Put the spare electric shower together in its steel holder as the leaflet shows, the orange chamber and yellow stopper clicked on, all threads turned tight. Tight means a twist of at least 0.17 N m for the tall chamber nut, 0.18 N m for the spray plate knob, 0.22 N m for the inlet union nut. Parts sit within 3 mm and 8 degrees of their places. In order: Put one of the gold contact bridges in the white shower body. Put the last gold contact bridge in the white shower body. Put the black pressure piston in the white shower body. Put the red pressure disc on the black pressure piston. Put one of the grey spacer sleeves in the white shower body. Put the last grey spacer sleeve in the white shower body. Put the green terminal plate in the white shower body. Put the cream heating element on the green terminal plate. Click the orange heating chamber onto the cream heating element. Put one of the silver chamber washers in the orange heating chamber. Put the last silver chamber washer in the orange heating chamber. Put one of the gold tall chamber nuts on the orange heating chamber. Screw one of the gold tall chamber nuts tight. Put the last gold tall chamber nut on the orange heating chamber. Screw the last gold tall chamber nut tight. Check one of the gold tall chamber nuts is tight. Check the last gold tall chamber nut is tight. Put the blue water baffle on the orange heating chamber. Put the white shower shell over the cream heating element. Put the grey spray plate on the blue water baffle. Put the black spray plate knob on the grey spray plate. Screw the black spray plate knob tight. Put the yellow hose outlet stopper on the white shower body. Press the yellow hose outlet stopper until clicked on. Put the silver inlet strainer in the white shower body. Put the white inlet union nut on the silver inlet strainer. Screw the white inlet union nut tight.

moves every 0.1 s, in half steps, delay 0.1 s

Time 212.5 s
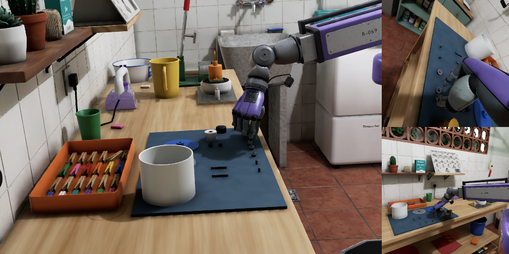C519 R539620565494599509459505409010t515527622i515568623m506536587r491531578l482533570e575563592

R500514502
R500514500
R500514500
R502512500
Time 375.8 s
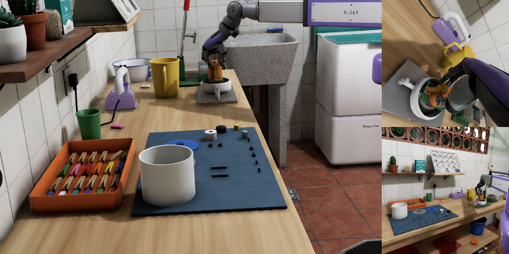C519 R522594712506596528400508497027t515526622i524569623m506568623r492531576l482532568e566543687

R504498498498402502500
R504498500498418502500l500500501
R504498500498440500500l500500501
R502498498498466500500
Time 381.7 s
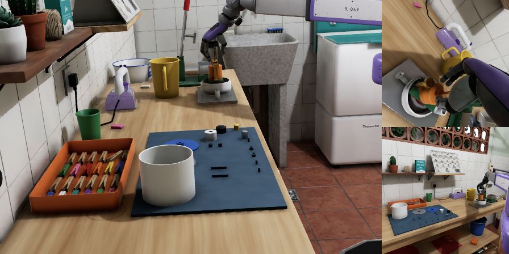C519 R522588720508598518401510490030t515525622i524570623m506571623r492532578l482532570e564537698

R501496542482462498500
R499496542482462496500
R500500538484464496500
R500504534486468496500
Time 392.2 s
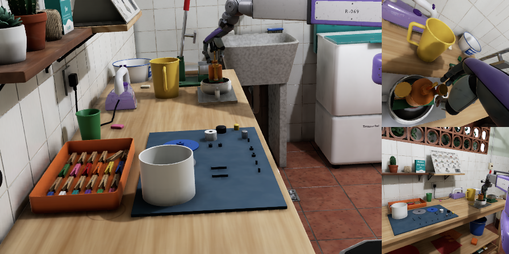C519 R522594732506600497415507553031t515524622i524570623m507570623r492530574l482531566e563542706

Rr500501502l500501502
Rr500501501l500501502
R500498498500488500500t500502500i500498500m500499500
R500498498500466500500t500505499i499499500m500496499
R500498498500434500500t500501500i499500500m500499500
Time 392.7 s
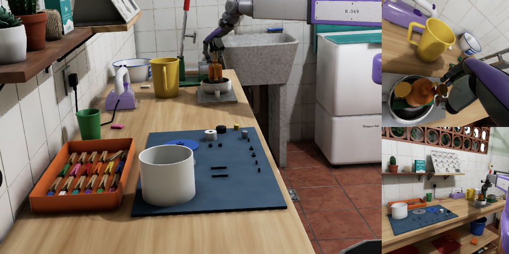C519 R522594732506600497413507548028t515526622i524569623m507569623r492531578l482532570e563542708

R502498498498406500500i500499500
R500498498498400500500
R500498498498414502500
R500498498500442502500
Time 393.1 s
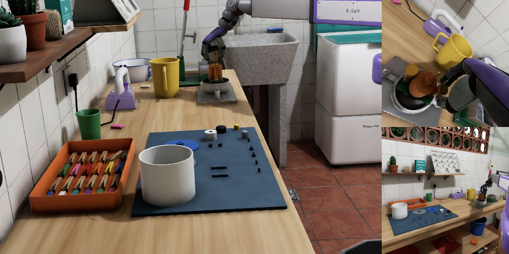C519 R522594732507600501401508492027t515527622i524568623m507568623r492532578l482532570e562542721

hold
R502498498498492500500
hold
hold
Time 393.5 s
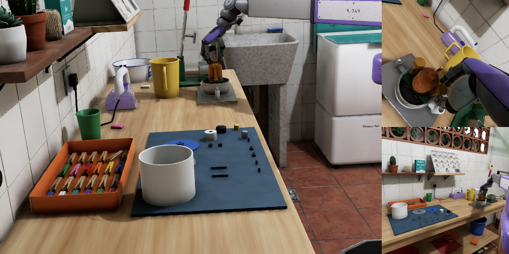C519 R521594732506600502404507473027t515527622i524568623m507568623r492532578l482532570e561542724

Rt500502500m500497500
Rt500505500i500496500m500494500
hold
Rt500505500i500496500m500494500
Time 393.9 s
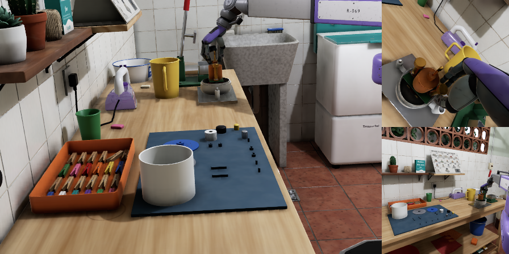C519 R522594732507600501404507473021t515529622i524566623m507564623r492532578l482532570e561542724

Rt500499500i500496500m500499500
Ri500496499
R500498498t501507498i499498500m499495498
Rt502519494i499494499m499489496r500499496l501500498
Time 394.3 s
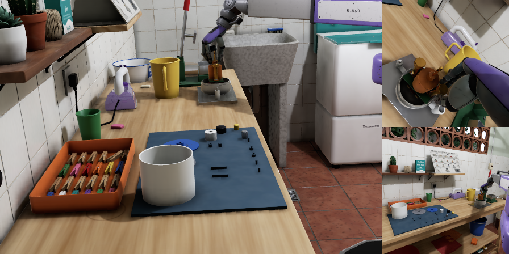C519 R521594732507600501404507473020t515528622i524563623m507564624r492532578l482532570e561542724

R502498498500502500500t502524491i498490497m499487494l501499496
R500498498500512500500m500488495r500499496l502499496
R500498498502524500500i498489497m500488495r500499496l502499496
R500496498502538500500r500499496l501500496
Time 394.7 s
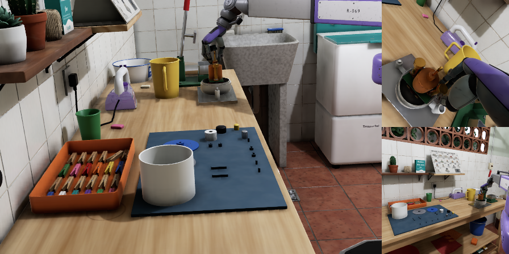C519 R522594732507600501403507478016t514531622i524562622m506562623r492531574l483531566e562542722

R500496500500550500500r500499496l501499496
R502498500500556500500t505522492i499491498m499487495r500499496l501499496
R502498500500556500500t507525490i498489497m498485494r500499496l501500496
R500498498502548500500t508528488i498487496m498485493r500499496
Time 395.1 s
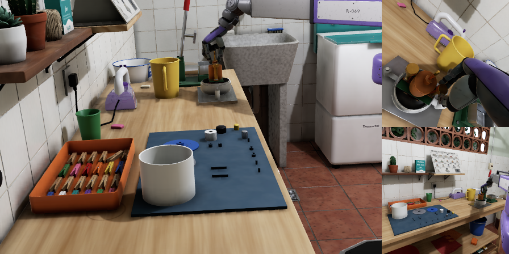C519 R522594732507600499401507511015t511531622i524562623m507562623r492529570l484530561e564542715

R500498498502536500500t509530486i497485495m499484492r500499496
R500498496502520500500t510530486m500486493r500500496l500500498
Rt512530486
Rr499500497
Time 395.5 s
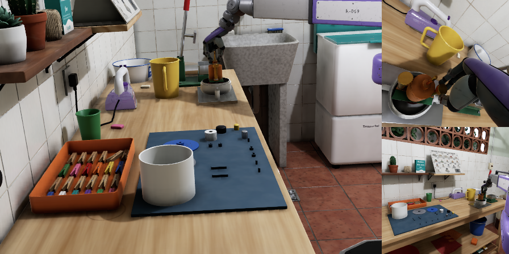C519 R522594733506600498405506531013t510532622i525561622m506560623r492528566l484531558e564542711

hold
hold
R500498496500506498500t513530485i496485495r500501498
R500498496500510498500
R500498496500510500500t514530486
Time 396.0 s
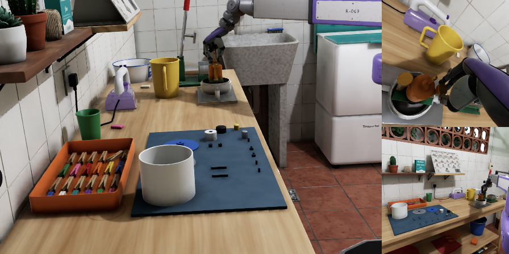C519 R522594733506600498406507533013t510532622i524562622m506560623r492528565l483530556e564542711

hold
hold
R498498496500506498500
R498498496500510498500
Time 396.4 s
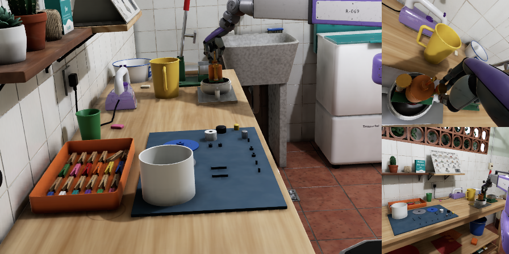C519 R522594733506600497407506537013t510533622i523563623m506559622r492529564l483531556e564542710

Rt515530486i498483495m500488495
R501498494500504500500
hold
R499498494t515530485i496482494
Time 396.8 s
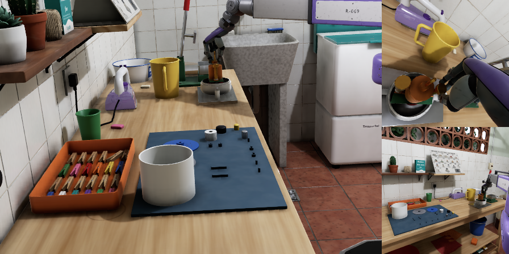C519 R522594733506600497409507541013t511533622i525563623m506558622r492529564l483531556e564542709

hold
R499498494500504500500
R499498494500510500500
R499498492500510500500
Rt516530485i497481494m499490495
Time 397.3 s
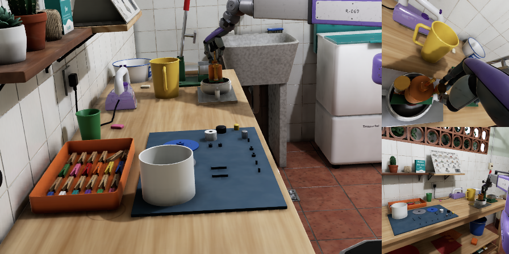C519 R522594733506600497410506544012t512533622i523563623m506558622r492529564l483531556e564542708

hold
R497498492
hold
R497498492498502498500
R497498492498508500500i497480493m500493496
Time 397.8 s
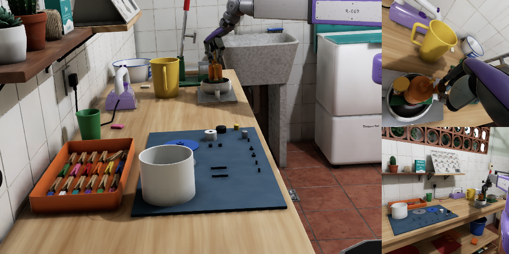C519 R522594733506600497411507546011t512533622i523564623m506556621r492529564l483531556e564542708

R497498492500512500500
hold
hold
Rt517530484m499493497
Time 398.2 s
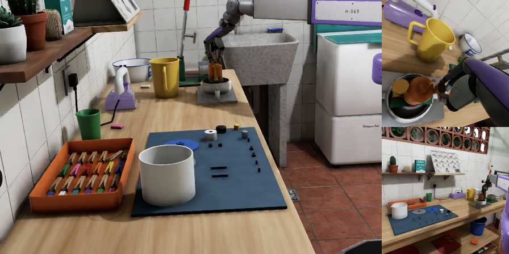C519 R522594733506600497414506550011t512533622i523564623m506556621r492529564l483531556e564542707

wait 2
Rt509516494i499489497m500497499r500500499
Rt500499500i500499500m501501500r500500501
Ri500501500r499500500
Rt501499500m500501500r500500499
Ri499501500m500501500r500500499
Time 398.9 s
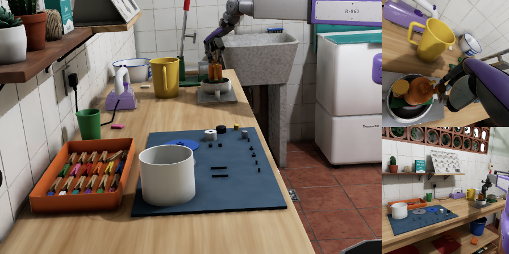C519 R522594733506600497414507551015t511531622i523565623m506557621r492529565l483530556e564542707

Rt501500500m500502500
Rt502496500i500505500m501506500r500500501l500500501
Rt504492500i500508500m501512501r500500503l500500506
Rt505492500i501506500m501512501r499501509l500499507
Rt502497500i501502500l499501509
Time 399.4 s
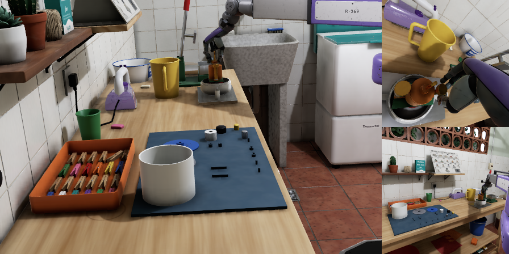C519 R522594732506600497414507550025t513527622i523570623m506564622r492529566l483530558e563542706

Ri500499500m500502500r499501506l500501505
Rt500502500i500498500m500499500r500502504l500501503
Ri500498500r500501503l500501502
Rm500499500l500501502
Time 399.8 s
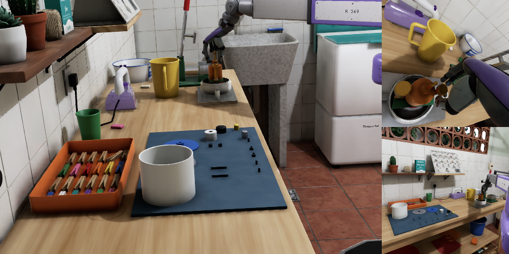C519 R522594732506600497414507550031t515525622i524570623m507571623r492531577l482531567e563542706

Rr500500502l500501504
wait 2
R500484496500498500500
R501472492502494500500
R502472486504482500500
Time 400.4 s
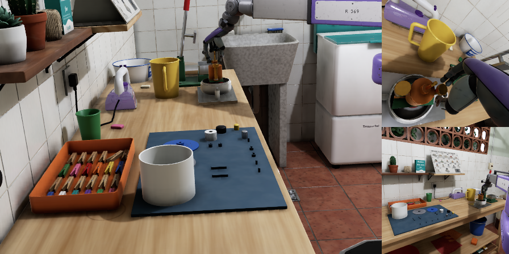C519 R522592732506600497414507550031t515525622i524570623m507571623r492531579l482532570e563540706

R502482478508470499500
R501492474510462499500
R501494470510460501500
R501496470510460501500
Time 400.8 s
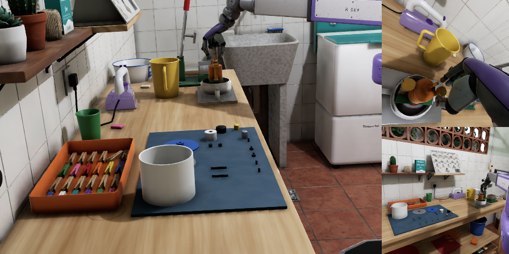C519 R522589728506600504405505531031t515525622i524570623m507571623r492531579l482532570e565539704

R503496472510460501500
R501496472510458501500
R503494472510458501500
R503494472510460501500
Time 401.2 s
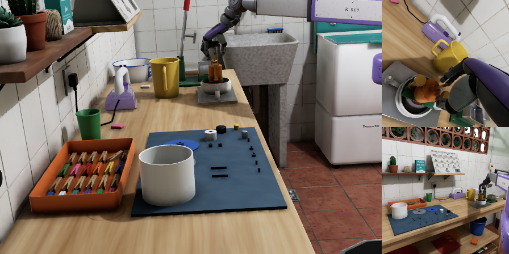C519 R522589724504599511400503508031t515525622i524570623m507571623r492531579l482532570e566539703

R503496472508460501500
R501496470508460501500
R501496472510460501500
R503498472510460499500
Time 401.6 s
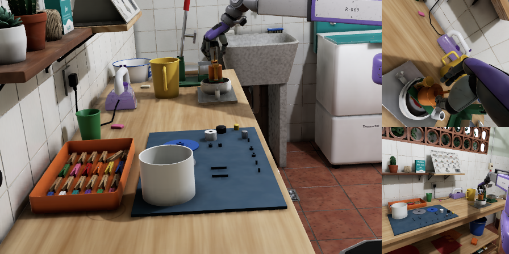C519 R522588718499598519403503477031t515525622i524570623m507571623r492531579l482532570e567538701

R503498472510460499500
R503500474508460501500
R503504476508466501500
R502512484506476501500
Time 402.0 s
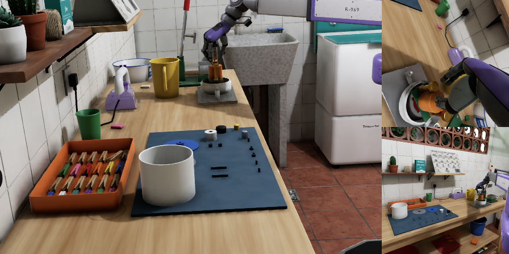C519 R522588714493597525411505454031t515525622i524570623m507571623r492531579l482532570e567538701

R501520488504484500500
R503524494
R502526498
R500516500
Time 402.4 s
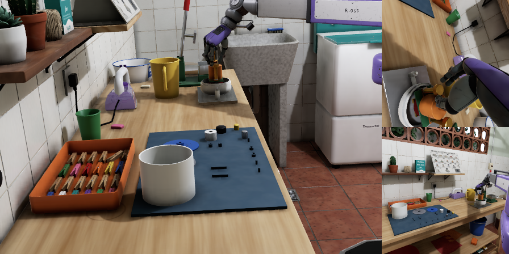C519 R522592712490596527418507443031t515525622i524570623m507571623r492531579l482532570e567542700

R500506498
hold
hold
hold
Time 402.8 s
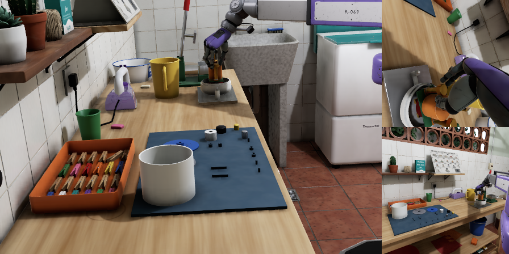C519 R522594712490596527418507444031t515525622i524570623m507571623r492531579l482532570e567543700

Rt500503500i500496500m500497500
Rt500505500i500494500m500495500
Ri500494500
Rt500504500i500494499m500495500
Rt500499500i500494499m500495500
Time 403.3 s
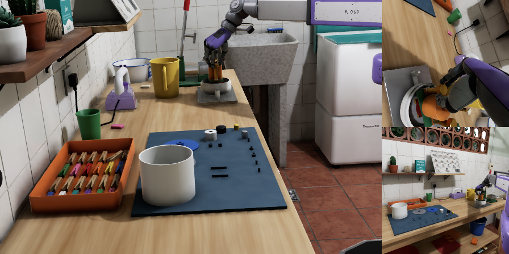C519 R522594712490596527418507444022t515528622i524564623m507566623r492531579l482532570e567543700

Rt500499500i500499500m500495500
Rt500501500i500501500m499500500
Rt501513497i499495499m499496498r500500498l500500499
Rt502522493i498490498m499491496r500499496l501499497
Rt502521492i498489497m500490496l502499496
R500498498500506500500t502521492i498488497m500489496r500499496l502499496
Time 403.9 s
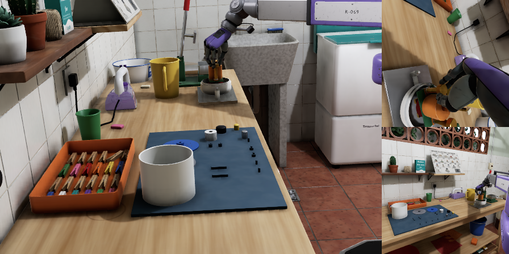C519 R522594712490596526418507444017t515531622i524563623m506562622r492531576l483531568e567543700

R500498500500516500500t502521492i498488497r500499496l501499496
R498498500500528500500r500499496l501499496
R498498500500542500500r500499496l501499496
R498498500500552500500r500499496l501500497
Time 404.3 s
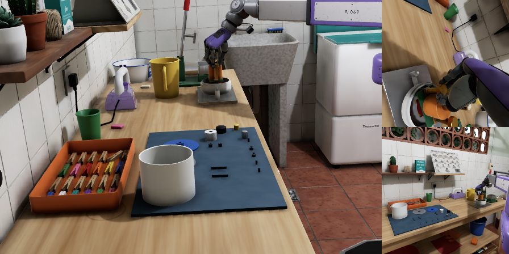C519 R522594712493596527411506455016t514530622i524562623m506561623r492529572l484530562e567543697

R498498500502556500500t505523491m499488495r500499496
R498498500502550498500t507526489i498488496m499487494r500499496l500501499
R498498500502538500500t508529487i497486496m499485493r500499496l500501499
R500498500502526500500t510530486r500500496l500501499
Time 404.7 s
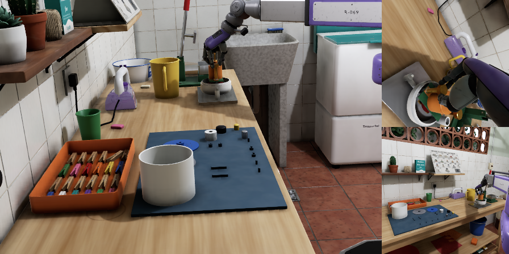C519 R522594711504596527401507488015t511531622i525560622m506562623r492528568l484530559e567543689

R500498500502516500500l500501499
R500498500500512498500t511530486i497486495r500500497l500500499
R502498500500508500500
R502498500502508500500
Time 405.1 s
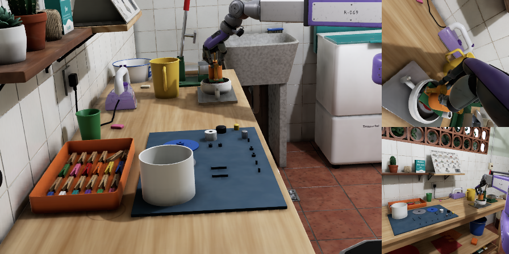C519 R522594712506596527400507499014t510531622i525561622m505561622r492528566l483531557e566543687

R500498498502508500500
R500498498500510498500t512530486i496484495r500501498
R500498498500508498500
R500498498500508500500t513530485
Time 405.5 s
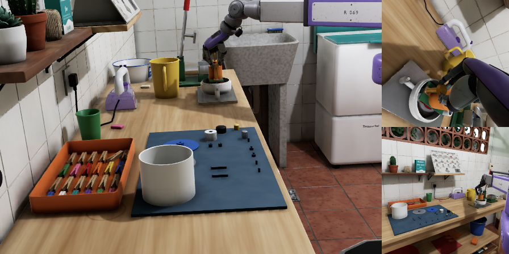C519 R522594712508596527400507504014t510532622i526561622m505560622r492528565l483531557e566543686

R500498498502508500500
R500498498502510500500t514530485i495484495
R500498498500510498500
R500498498500510498500t515531485r499500498
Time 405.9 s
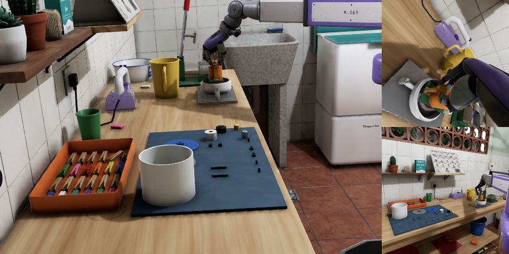C519 R522594712509596527401506509014t510531622i525560622m505560622r492529564l483531557e565543685

R502498498502508500500
R502498498502508500500
R502498500500510500500t515531484
hold
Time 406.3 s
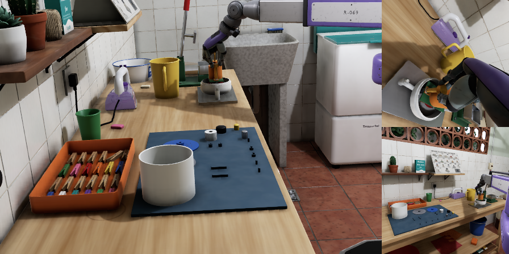C519 R522594711510596526401507514015t513531622i525560622m505561623r492528564l483531556e565543684

hold
Rt508530485
R502498502502502500500t496521491i496484494m500483492
Rt491507497i498488496m500487494
